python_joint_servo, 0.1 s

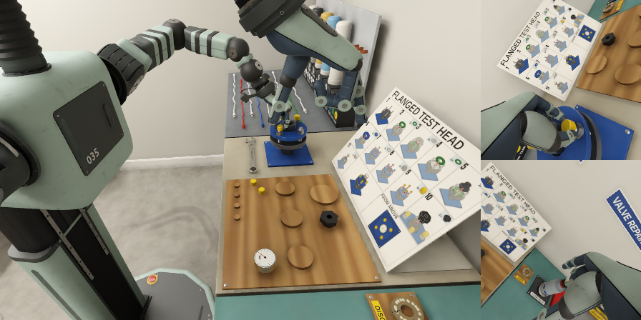R joints 150 21 64 95 71 -20 -18, 509 -104 427, -1 0 -100, 100 1 -1, 61, tips 13 -11 103, 13 89 104, 5 37 62, -9 34 56. L joints 138 83 33 109 43 5 -80, 471 399 131, 0 0 -100, -98 21 0, 7, tips 14 -26 105, 13 -53 106, 5 -38 53, -9 -37 46. Torso joints 737. Base. Camera 464 -390 573, -14 79 -59, 99 13 -6
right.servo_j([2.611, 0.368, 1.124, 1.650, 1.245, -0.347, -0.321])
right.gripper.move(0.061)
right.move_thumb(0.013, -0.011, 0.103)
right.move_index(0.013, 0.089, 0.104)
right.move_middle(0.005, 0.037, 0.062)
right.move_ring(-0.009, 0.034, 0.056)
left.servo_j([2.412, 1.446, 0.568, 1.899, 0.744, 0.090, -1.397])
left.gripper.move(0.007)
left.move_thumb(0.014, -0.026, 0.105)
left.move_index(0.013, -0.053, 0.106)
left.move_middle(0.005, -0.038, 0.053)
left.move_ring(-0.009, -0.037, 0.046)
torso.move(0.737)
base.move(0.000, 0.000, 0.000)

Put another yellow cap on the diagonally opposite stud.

right.move_index(0.013, 0.088, 0.104)
right.move_ring(-0.008, 0.034, 0.056)
left.servo_j([2.411, 1.444, 0.568, 1.898, 0.742, 0.089, -1.398])
left.gripper.move(0.000)
left.move_thumb(0.015, -0.038, 0.101)
left.move_index(0.015, -0.041, 0.102)
